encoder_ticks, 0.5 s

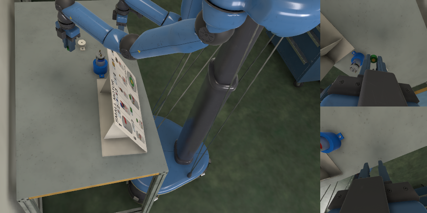R joints 18 -10 117 0 -106 -18, 353 -305 125, 1 0 -100, 0 -100 0, 28. L joints -32 39 60 0 -99 86, 569 -92 190, 1 0 -100, 80 -60 0, 21. Torso joints 842. Base. Camera 328 896 1198, -13 -57 -81, -99 0 16
2255,1929,3381,2050,837,1842,28,1680,2493,2736,2044,918,3022,21,842,0,0,2048

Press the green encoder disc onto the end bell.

2255,1929,3381,2050,837,1841,28,1570,2369,2957,2052,818,3434,0,842,0,0,2048
